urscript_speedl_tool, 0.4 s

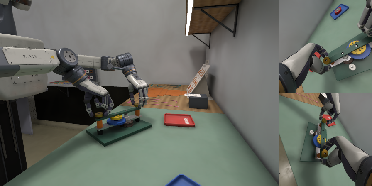R -160 197 575, 0 100 0, 94 0 35, 37, tips 15 21 124, 24 73 125, 6 73 125, -10 40 65, -21 40 58. L -12 196 708, 0 100 1, -70 -1 71, 37, tips 15 -21 124, 24 -73 126, 6 -73 125, -10 -40 65, -22 -39 58. Base. Camera 1121, 0 20 98, 100 0 0

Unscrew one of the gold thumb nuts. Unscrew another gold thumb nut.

speedl(in_tool([-0.002, 0.004, 0.001, 0.00, 0.00, 1.65]), a=5) # right
rq_move(172) # right
set_thumb([0.000, 0.012, 0.000]) # right
set_index([0.000, -0.010, 0.000]) # right
set_middle([0.000, -0.012, 0.000]) # right
set_ring([0.000, 0.000, 0.000]) # right
set_little([-0.001, -0.003, 0.004]) # right
speedl(in_tool([-0.002, 0.001, 0.002, 0.02, 0.00, 1.64]), a=5) # left
rq_move(173) # left
set_thumb([0.000, -0.012, 0.000]) # left
set_index([0.000, 0.015, 0.000]) # left
set_middle([0.000, 0.012, 0.000]) # left
set_ring([0.000, 0.000, 0.002]) # left
set_little([-0.002, 0.000, 0.003]) # left
set_base([0.000, 0.000, 0.000])
